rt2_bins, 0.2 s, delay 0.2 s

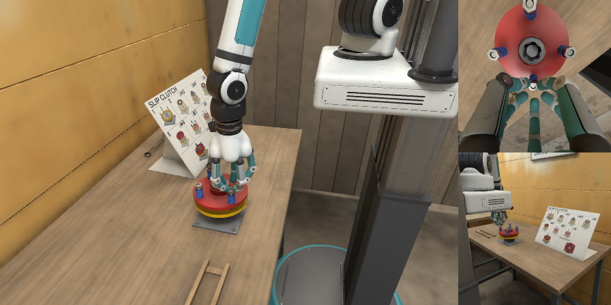R 337 304 149, 0 0 -100, -99 17 0, 27, tips 0 -25 146, 19 -6 145, 12 16 145, -12 16 145, -19 -6 146. Base. Camera 146 864 591, 28 -81 -51, -95 -30 -4

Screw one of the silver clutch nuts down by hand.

0 130 128 127 128 128 187 208 128 118 134 144 123 138 139 143 138 118 143 138 110 123 138 128 128 128
